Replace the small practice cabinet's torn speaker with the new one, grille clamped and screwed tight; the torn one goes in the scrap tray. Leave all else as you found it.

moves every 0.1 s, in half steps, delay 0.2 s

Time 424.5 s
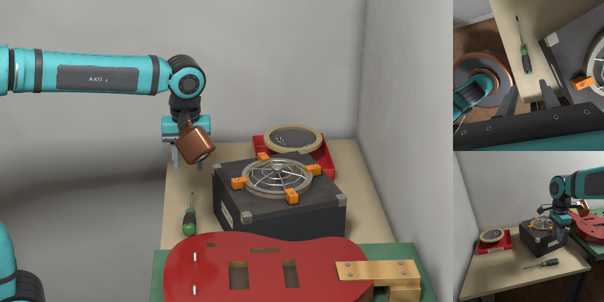C528 R473721636500600500600500504045

hold
hold
hold
hold
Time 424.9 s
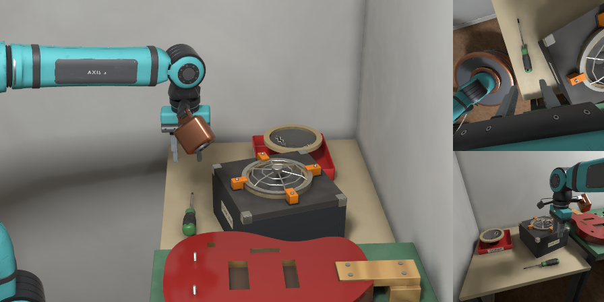C528 R473716636500600500600500504045

hold
hold
hold
hold
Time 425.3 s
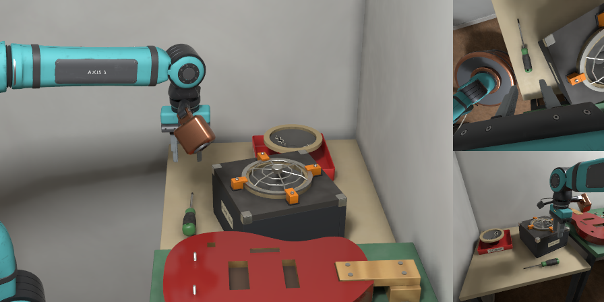C528 R473716636500600500600500504045

hold
hold
hold
hold
